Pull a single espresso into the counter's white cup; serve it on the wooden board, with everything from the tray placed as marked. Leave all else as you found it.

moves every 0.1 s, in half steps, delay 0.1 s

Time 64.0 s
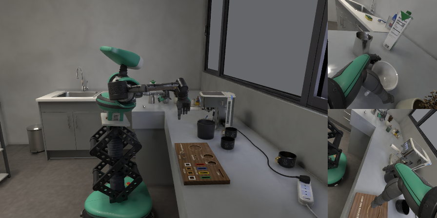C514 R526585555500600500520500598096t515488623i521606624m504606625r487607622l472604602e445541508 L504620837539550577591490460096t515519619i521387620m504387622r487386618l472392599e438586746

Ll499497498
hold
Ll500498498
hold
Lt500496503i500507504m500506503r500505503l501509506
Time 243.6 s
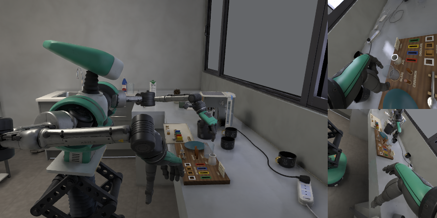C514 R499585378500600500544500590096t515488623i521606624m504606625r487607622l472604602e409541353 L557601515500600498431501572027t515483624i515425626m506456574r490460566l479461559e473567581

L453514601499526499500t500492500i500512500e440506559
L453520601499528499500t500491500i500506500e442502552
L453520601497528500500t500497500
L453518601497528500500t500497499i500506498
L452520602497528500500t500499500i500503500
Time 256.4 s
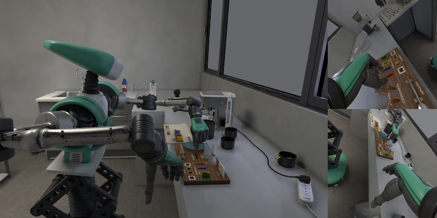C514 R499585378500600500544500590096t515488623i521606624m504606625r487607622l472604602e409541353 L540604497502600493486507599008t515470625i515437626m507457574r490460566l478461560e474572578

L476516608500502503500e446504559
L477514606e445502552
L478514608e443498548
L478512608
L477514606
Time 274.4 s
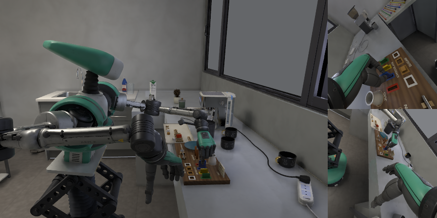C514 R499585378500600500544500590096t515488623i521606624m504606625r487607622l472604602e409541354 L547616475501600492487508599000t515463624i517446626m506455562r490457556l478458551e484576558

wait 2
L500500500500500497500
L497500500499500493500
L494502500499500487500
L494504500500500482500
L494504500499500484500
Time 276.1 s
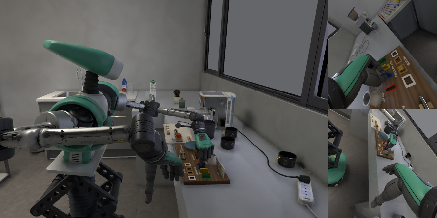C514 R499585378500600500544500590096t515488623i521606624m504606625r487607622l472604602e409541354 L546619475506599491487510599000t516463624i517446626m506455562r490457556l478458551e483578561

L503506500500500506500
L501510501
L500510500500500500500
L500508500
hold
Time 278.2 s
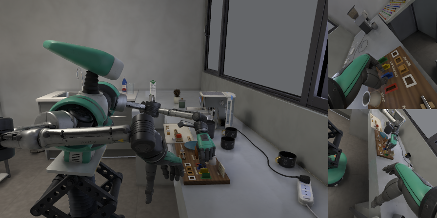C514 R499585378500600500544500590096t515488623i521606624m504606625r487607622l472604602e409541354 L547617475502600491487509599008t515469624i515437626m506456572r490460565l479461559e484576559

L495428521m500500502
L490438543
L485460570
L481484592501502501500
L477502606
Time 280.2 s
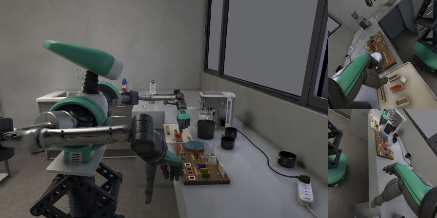C514 R499585378500600500544500590096t515488623i521606624m504606625r487607622l472604602e409541354 L527613568501600492490508599008t515469624i515437626m506456574r490459566l479461559e445569600

L494514527
hold
hold
L499500499
L499502499
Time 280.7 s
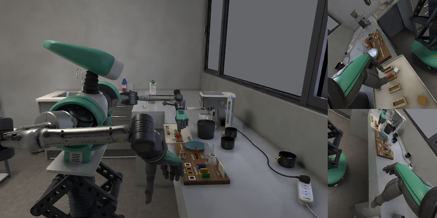C514 R499585378500600500544500590096t515488623i521606624m504606625r487607622l472604602e409541354 L526616573501600492490508599008t515469624i515437626m506456574r490459566l479461559e444570601

L500512500
L500524500
L499530501
L499528501
L500516500
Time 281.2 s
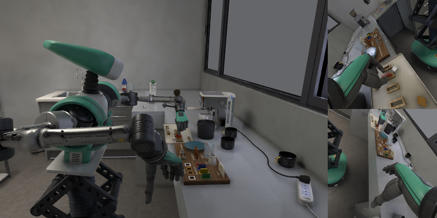C514 R499585378500600500544500590096t515488623i521606624m504606625r487607622l472604602e409541354 L526621573501600492490508599008t515469624i515437626m506456574r490459566l479461559e444571600

hold
hold
hold
Lt500495500i501506500
hold
Lt500495500i501507500
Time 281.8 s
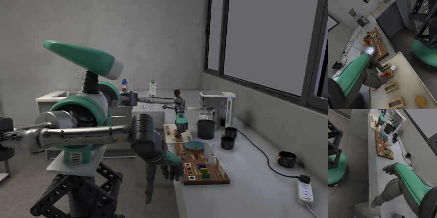C514 R499585378500600500544500590096t515488623i521606624m504606625r487607622l472604602e409541354 L526622573501600492490508599002t515466624i516441626m506456574r490459566l479461559e445571600

Lt500495500i501507500
Lt500495500i501506500
Lt500498499i500504498
Lt501494498i501507497m500501499r500500499l500500499
Lt501490496i501511495m500500497r500500497l501500497
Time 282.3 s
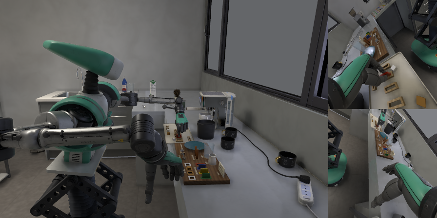C514 R499585378500600500544500590096t515488623i521606624m504606625r487607622l472604602e409541354 L526622573501600492490508599000t515464625i516445626m506456574r490459566l478461559e445571600

L500490500t501488496i502512496
L500470500t501488496i502512496m500500497r500500497
L500448497m500500497r500500497l501500498
L502430490m500500497l500500498
L507432469m500500497r500500497l500500498
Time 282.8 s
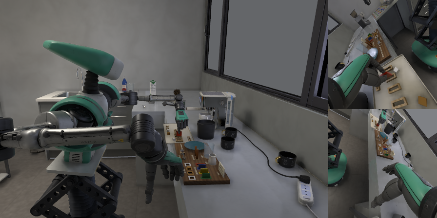C514 R499585378500600500544500590096t515488623i521606624m504606625r487607622l472604602e409541354 L526613572501600493490508599000t515463624i516446626m506456569r490460561l479461555e445569601

L516446437m500500497r500500497l500500498e523490493
L521464409e532494488
L526476394m500500497r500499497l500499498e538500482
L526484388499498501500e544506477
L528488387m500500497e548508473
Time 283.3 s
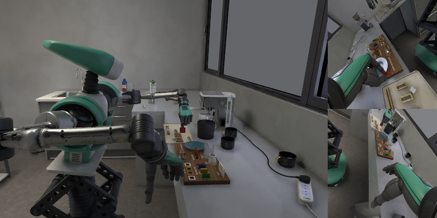C514 R499585378500600500544500590096t515488623i521606624m504606625r487607622l472604602e409541353 L531604550501600493490507599000t515463624i516446626m507456565r491459558l479460552e453568597

L528488387m500499498r499499499l500499499e550506469
L526488388500498500500
L526486388
L526488388m500500499r500499499l500499499
L528486387499498499500
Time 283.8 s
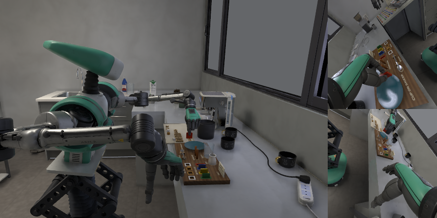C514 R499585378500600500544500590096t515488623i521606624m504606625r487607622l472604602e409541354 L538601521500600493489507599000t515463624i516446626m507455563r490458557l478459551e467570587

L528486387e554494444
L526488388e553490439
L526492391e549492435
L523508402e540502437
L519530419500498497500e530508446
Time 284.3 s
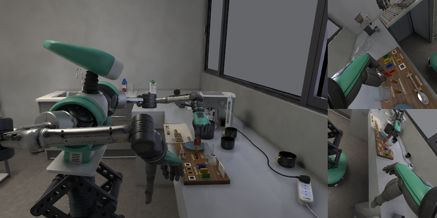C514 R499585378500600500544500590096t515488623i521606624m504606625r487607622l472604602e409541354 L545599492500600493488507599000t515463624i516446626m507455562r490457556l478458551e480569570

L512550447
L506564476
L502566496
L500560500
L499542501
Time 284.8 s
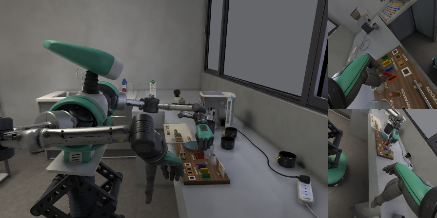C514 R499585378500600500544500590096t515488623i521606624m504606625r487607622l472604602e409541353 L547612485501600493487507599000t515463624i516446626m507455562r490457556l478458551e482574565

hold
L500504500
hold
hold
L499500501500500497500
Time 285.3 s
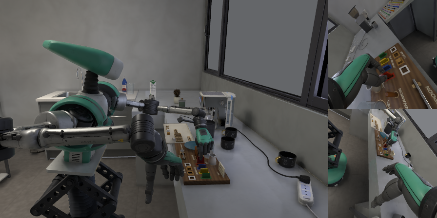C514 R499585378500600500544500590096t515488623i521606624m504606625r487607622l472604602e409541353 L547616485501600493487508599000t515463624i516446626m507455562r490457556l478458551e481576565

L497500503502500493500
L496502501501498489500
L493502498501498483500
L494504500501500483500
L497504500501500489500
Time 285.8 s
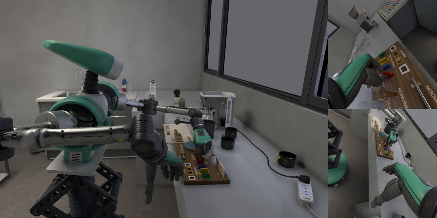C514 R499585378500600500544500590096t515488623i521606624m504606625r487607622l472604602e409541353 L546617485512599494487508599000t515463624i516446626m507455562r490457556l478458551e479577569

L499506501
L497506500
L497504500
L497504500500500503500
L497502500500500508500
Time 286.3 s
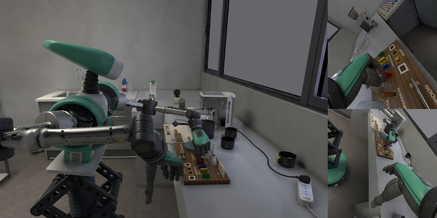C514 R499585378500600500544500590096t515488623i521606624m504606625r487607622l472604602e409541353 L546618485514599494487508599000t515463624i516446626m507455562r490457556l478458551e478578569

L501502499499500514500
L506502500499500514500
L506504500499500514500e512494484
L506506500
L503508500498500504500
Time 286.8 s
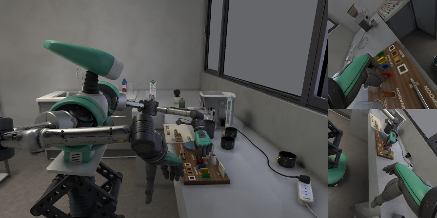C514 R499585378500600500544500590096t515488623i521606624m504606625r487607622l472604602e409541353 L546619485502600493486507599000t515463624i516446626m507455562r490457556l478458551e480577566

L501508501
L500508500500500500500
L500508500
Lt503488496i502511496
hold
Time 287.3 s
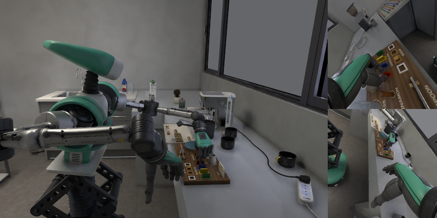C514 R499585378500600500544500590096t515488623i521606624m504606625r487607622l472604602e409541354 L547622485502600493486508599000t515463624i517446626m507455562r490457556l478458551e481578565

L500500500
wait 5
Lt501493498i501507498
Lt500499500i500501500
Lt500501500i500499500
Lt500502500i500499500
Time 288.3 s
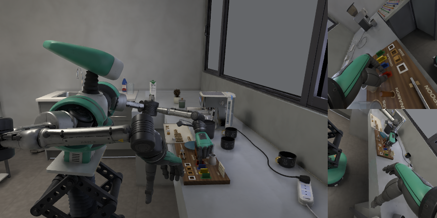C514 R499585378500600500544500590096t515488623i521606624m504606625r487607622l472604602e409541354 L547621485502600493486507599000t516464625i517444626m507455562r490457556l478458551e481578565

Lt500502500i500498500
Lt501502500i500498500
Lt500507500i499492499m500501503r500501502l500501502
Lt500509500i499489499m500501504r500501504l500501503
Lt499507500i498491500m500503506r500503505l501502506
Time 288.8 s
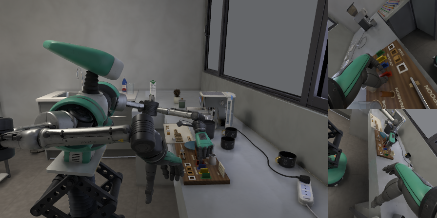C514 R499585378500600500544500590096t515488623i521606624m504606625r487607622l472604602e409541354 L547622485502600493486507599009t516470625i516437625m507456565r490458558l478459552e481578565

Li499495500m500500507r500501506l500501504
Li499499500m500499505l500500503
Lm500500503r500499503l500500502
L500492500m500500502r500500502
L500472500m500500502r500500502
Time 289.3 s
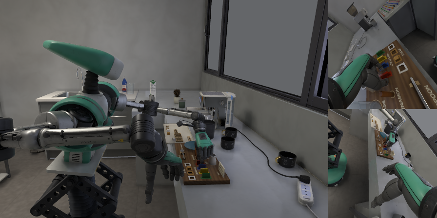C514 R499585378500600500544500590096t515488623i521606624m504606625r487607622l472604602e409541354 L547622485502600493486507599014t515474625i515432626m507457572r490459564l478460557e481578565

L500450500m500500502l500500501
L499432501m499500502r500500501
L497426511500502500500
L490432533501504499500m500499501
L481448560502506496500l501501501
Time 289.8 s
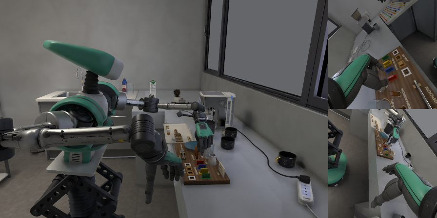C514 R499585378500600500544500590096t515488623i521606624m504606625r487607622l472604602e409541354 L546606488502600493487507599014t515474625i515432626m506457574r490460566l478460559e481572568

L473472583500508494500e461488564
L469494600499510493500e449496572
L466508609500512492500
L464514610500512492500
L464516610502512493500
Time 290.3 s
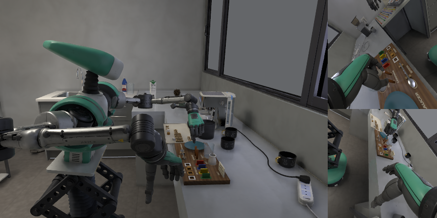C514 R499585378500600500544500590096t515488623i521606624m504606625r487607622l472604602e409541354 L538603513510599493497508600015t515474625i515432626m507456575r490460566l479461559e468572585

L464518610502512493500
L464518610502512493500
L464518610500512492500e431488546
L464516610500512492500
L464516610500512492500
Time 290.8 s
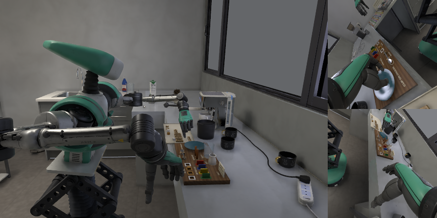C514 R499585378500600500544500590096t515488623i521606624m504606625r487607622l472604602e409541353 L529608541517598492508507599015t515474625i515432626m507456575r490460566l479461559e450570598

L464518610502512493500
L464518610502512493500
L464516610502512493500
L464516610500512492500
L464516610500510492500
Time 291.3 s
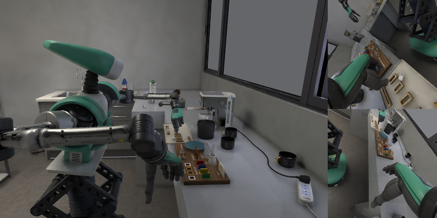C514 R499585378500600500544500590096t515488623i521606624m504606625r487607622l472604602e409541353 L520612569524597490519505598015t515474625i515432626m507456575r490460566l479461559e435567604

L466516609502510493500
L466516609503512492500
L466518606503512492500
L469518600502510493500
L472520589500510494500
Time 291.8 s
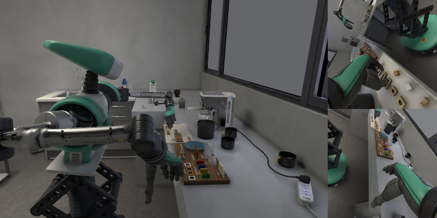C514 R499585378500600500544500590096t515488623i521606624m504606625r487607622l472604602e409541353 L512616597530595488528503596015t515474625i515432626m507456575r490460566l479461559e429564606

L478522568500508494500
L485520543
L492512521501502499500
hold
hold
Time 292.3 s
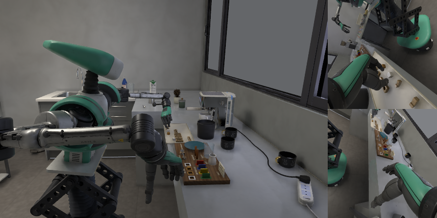C514 R499585378500600500544500590096t515488623i521606624m504606625r487607622l472604602e409541353 L509620607532594487532502595015t515474625i515432626m507456575r490460566l479461559e429565605

hold
L503510500
L501522501
L500528500
L500522500
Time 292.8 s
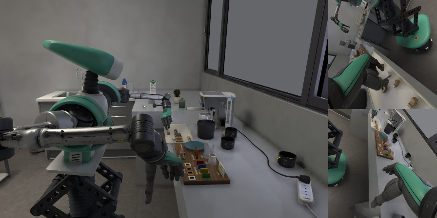C514 R499585378500600500544500590096t515488623i521606624m504606625r487607622l472604602e409541353 L509624607532594487532502595015t515474625i515432626m507456575r490460566l479461559e430566605

L500514500
hold
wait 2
Lt500494500i500506500
hold
Li500506500
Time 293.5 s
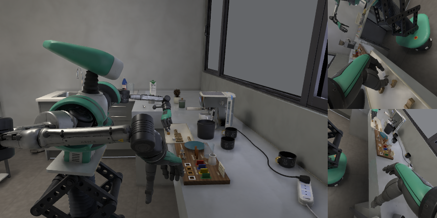C514 R499585378500600500544500590096t515488623i521606624m504606625r487607622l472604602e409541353 L509626607532594487532502595013t515473625i515433626m507456575r490460566l479461559e430567605

Lt500495500i501506500
Lt500495500i501506500
Lt500499499i500503499
Lt501495498i501506498m500500498r500500499l500500499
Lt501492497i501508497m500500497r500500497l500500497
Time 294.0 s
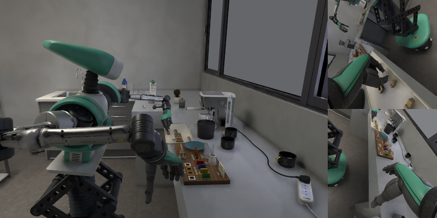C514 R499585378500600500544500590096t515488623i521606624m504606625r487607622l472604602e409541353 L509625607532594487532502595005t515468625i515440626m507456575r490460566l479461559e430567605

L500490500t501491498m500500497l501500497
L500470500m500500497r500500497
L502454487500498500500m500500497r500500497l501499498
L505450466501496501500m500500497l500500498
L509458438501496501500m500500497r500500497l500500498
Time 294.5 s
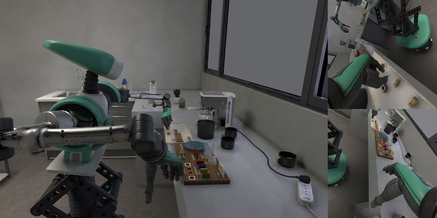C514 R499585378500600500544500590096t515488623i521606624m504606625r487607622l472604602e409541353 L509621606532594487532502595004t515467624i516441626m507456570r490460562l479461556e429566605

L513472416500494500500m500500497l500500498
L516486400499492499500
L518494391499492499500m500500497r500499498l500499499
L518496388499492499500
L519496386499492499500e508498500
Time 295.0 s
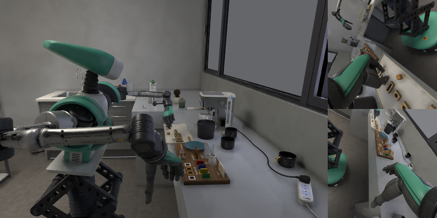C514 R499585378500600500544500590096t515488623i521606624m504606625r487607622l472604602e409541353 L513614582533594491526501597004t515467624i516441626m507456566r490459559l479460553e425562606

L519498386499492501500r499499499l500499499
L519496386500492500500
L518498385499492499500
L518496385499492499500
L518498385499492499500
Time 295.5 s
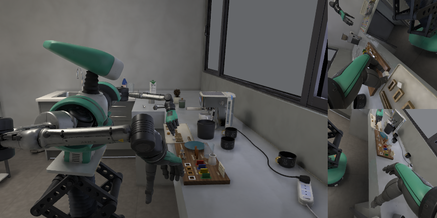C514 R499585378500600500544500590096t515488623i521606624m504606625r487607622l472604602e409541354 L517614553533594493518501598004t515467624i516441626m507456565r490458557l478459552e432566605

L519496386499492499500
L519496386499492499500
L519496386500492500500e565524474
L516498386500492500500e568522468
L516498386499492499500e570522461
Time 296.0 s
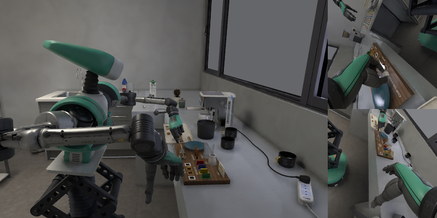C514 R499585378500600500544500590096t515488623i521606624m504606625r487607622l472604602e409541354 L522613527534594496512500599004t515467624i516441626m507456565r490458557l478459552e444571600

L518498388499492499500e572522454
L519496386499492499500e574518448
L519496386500492500500
L518496388500492500500
L518498388499492499500
